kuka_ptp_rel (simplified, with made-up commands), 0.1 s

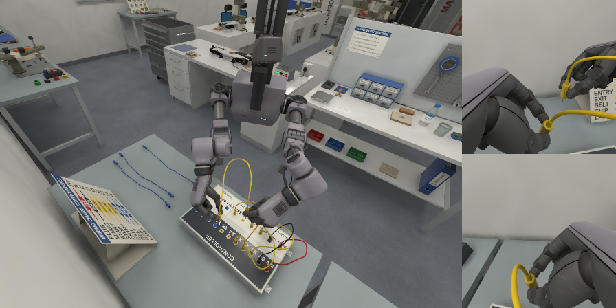R joints 76 -16 51 1 -80 62, 783 -44 326, 23 67 -71, 86 -48 -18, 2, tips 13 34 124, 21 57 125, 5 44 67, -12 41 60, -27 38 54. L joints 88 -4 30 42 -82 3, 749 55 327, -18 -59 -78, -93 37 -7, 1, tips 12 -34 124, 21 -57 126, 5 -44 67, -12 -41 59, -27 -39 54. Torso joints 338. Base. Camera 1130 33 936, -72 -10 -68, -20 98 6

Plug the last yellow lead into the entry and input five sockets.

R: GRIP(0.0)
L: PTP_REL {A1 0.05, A2 0.01, A3 -0.10, A4 0.01, A5 0.04, A6 -0.04}
L: GRIP(0.3)
